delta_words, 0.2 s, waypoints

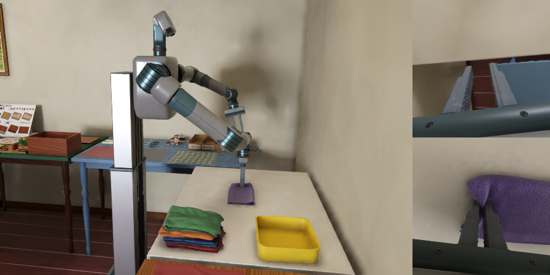R 210 674 1801, -1 100 -8, -10 -8 -99, 9. L 221 460 2155, 23 94 -23, -96 26 9, 30. Base. Camera 1472, 0 22 98, 100 -2 0

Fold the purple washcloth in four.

R down 3 near 2 tipaway 0 close 4 L right 0 B500500500
